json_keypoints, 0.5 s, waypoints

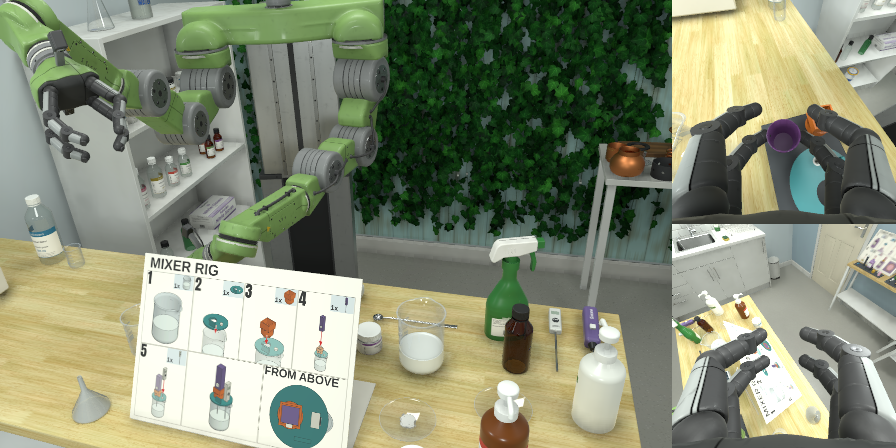R 764 -150 518, 57 58 -57, 71 -70 0, 35, tips 18 -26 147, 18 25 147, -18 26 147, -18 -26 147. L 478 -202 87, -40 -67 -62, -86 52 -1, 50, tips 18 33 146, 18 -33 147, -18 -24 149, -18 24 149. Base. Camera 1507 266 769, -88 -10 -47, -8 99 -7
{"right": {"points": [694.8, -220.3, 586.7, 744.0, -130.7, 518.0, 783.4, -169.7, 517.8], "thumb": [18.4, -26.0, 146.8], "index": [18.4, 25.5, 146.6], "middle": [-18.4, 25.5, 146.6], "ring": [-18.4, -25.5, 146.6]}, "left": {"points": [525.2, -121.5, 161.9, 447.9, -184.2, 86.4, 507.7, -220.2, 87.4], "thumb": [18.4, 33.2, 146.2], "index": [18.4, -32.6, 146.9], "middle": [-18.4, -24.2, 149.2], "ring": [-18.4, 24.3, 149.3]}, "base": [0.0, 0.0, 0.000]}

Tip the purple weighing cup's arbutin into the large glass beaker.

{"right": {"points": [695.2, -220.4, 586.8, 744.6, -131.0, 518.0, 783.7, -169.6, 517.8], "thumb": [18.4, -25.9, 146.9], "index": [18.4, 25.3, 146.9], "middle": [-18.4, 25.3, 146.9], "ring": [-18.4, -25.3, 146.9]}, "left": {"points": [519.3, -134.9, 119.2, 440.0, -202.5, 50.0, 501.4, -237.6, 50.0], "thumb": [18.4, 33.5, 146.1], "index": [18.4, -32.9, 147.0], "middle": [-18.4, -19.8, 148.2], "ring": [-18.4, 19.9, 148.2]}, "base": [-0.1, 0.0, 0.000]}
